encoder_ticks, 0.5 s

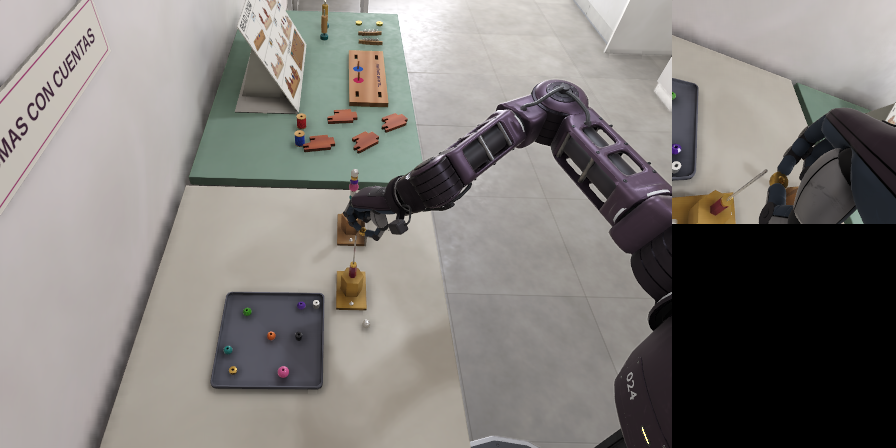R joints 106 69 -109 119 -127 75 -92, 501 -295 185, 8 3 -100, 87 -50 5, 4, tips 15 25 91, 16 47 92, 5 37 55, -8 35 50, -18 34 45. Torso joints 693. Base. Camera 481 272 832, 8 -66 -74, -99 -15 3
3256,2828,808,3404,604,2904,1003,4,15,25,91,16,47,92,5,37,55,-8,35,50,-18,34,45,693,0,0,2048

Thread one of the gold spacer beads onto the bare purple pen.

3248,2805,810,3381,604,2898,1007,0,14,27,90,17,42,90,5,37,56,-8,35,49,-18,35,45,693,0,0,2048
